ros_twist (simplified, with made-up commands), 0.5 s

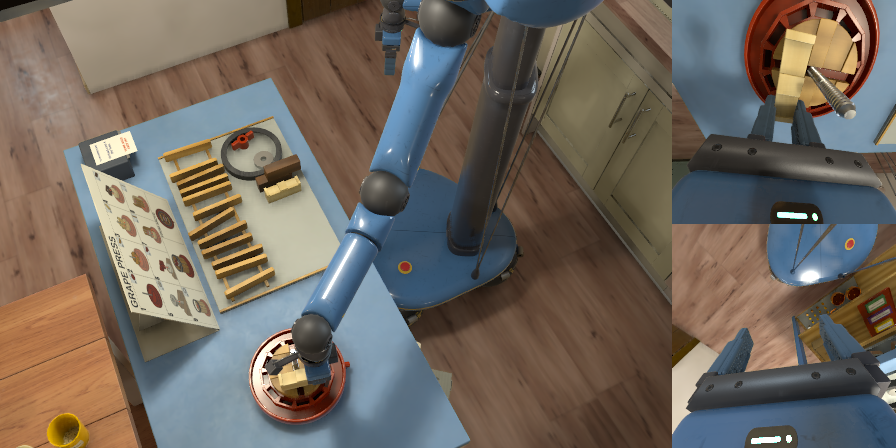R 177 -215 889, 0 0 -100, 0 100 0, 94. L 307 737 904, 0 0 -100, 28 -96 0, 26. Base. Camera 206 1213 2355, 5 -51 -86, -100 -7 -2

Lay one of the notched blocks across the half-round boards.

right_twist: {linear: {x: 0.000, y: 0.000, z: 0.000}, angular: {x: 0.00, y: 0.00, z: 0.00}}
right_gripper: {position: 0.094}
left_twist: {linear: {x: 0.013, y: -0.007, z: -0.009}, angular: {x: 0.00, y: 0.00, z: 0.02}}
left_gripper: {position: 0.000}
cmd_vel: {linear: {x: 0.000, y: 0.000}, angular: {z: 0.000}}
